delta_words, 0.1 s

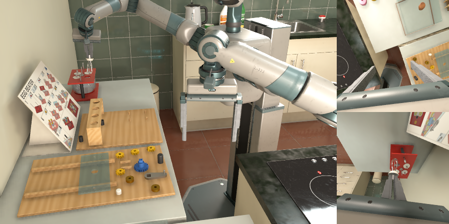R -410 488 1611, -13 82 55, -99 -9 -10, 7. L 109 479 786, 0 100 0, -100 0 5, 128. Base. Camera 743, -1 46 89, 100 1 0

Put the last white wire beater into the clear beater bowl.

R left 34 up 3 away 43 tipaway 11 ccw 2 tipright 2 close 7 L right 0 B500500500
